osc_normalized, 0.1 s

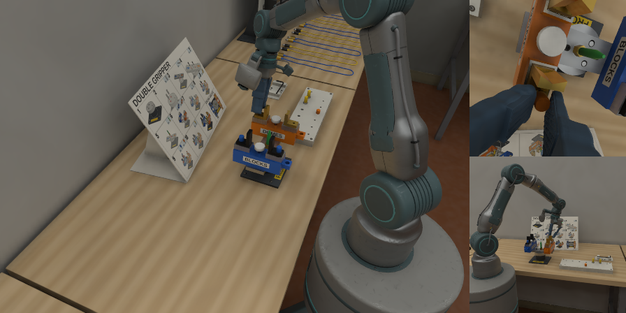R 501 -161 1032, -6 25 -97, -22 94 26, 14. Base. Camera 10 661 1695, 42 -61 -67, -81 -59 3

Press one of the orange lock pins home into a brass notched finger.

[-0.002, 0.001, -0.017, 0.000, 0.000, 0.000, 0.83, 0.000, 0.000, 0.000]
